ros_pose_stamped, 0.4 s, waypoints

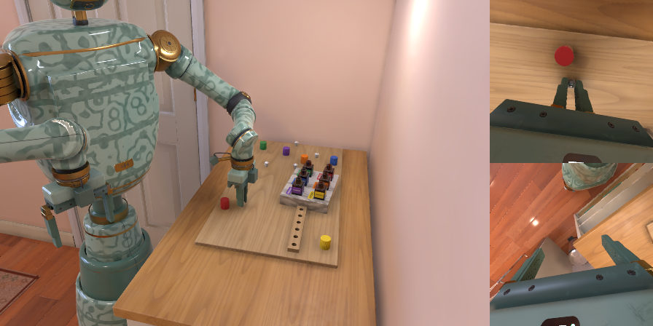R 345 -224 1028, 0 0 -100, 0 100 0, 110. L 388 239 896, -1 1 -100, -34 94 1, 14. Base. Camera 1047 -494 1526, -59 67 -45, 75 66 0
right_pose: {position: {x: 0.3451, y: -0.2239, z: 1.0278}, orientation: {x: 0.000, y: -1.000, z: 0.000, w: 0.000}}
right_gripper: {position: 0.1100}
left_pose: {position: {x: 0.3880, y: 0.2389, z: 0.8964}, orientation: {x: 0.174, y: -0.985, z: -0.003, w: 0.003}}
left_gripper: {position: 0.0144}
base: {forward: 0.0000, left: 0.0000, turn_left: 0.000}

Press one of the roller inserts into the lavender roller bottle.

right_pose: {position: {x: 0.3451, y: -0.2239, z: 1.0279}, orientation: {x: 0.000, y: -1.000, z: 0.000, w: 0.000}}
left_pose: {position: {x: 0.4541, y: 0.3239, z: 0.9928}, orientation: {x: 0.174, y: -0.985, z: -0.003, w: 0.001}}
left_gripper: {position: 0.0000}
base: {forward: -0.0001, left: 0.0001, turn_left: 0.000}
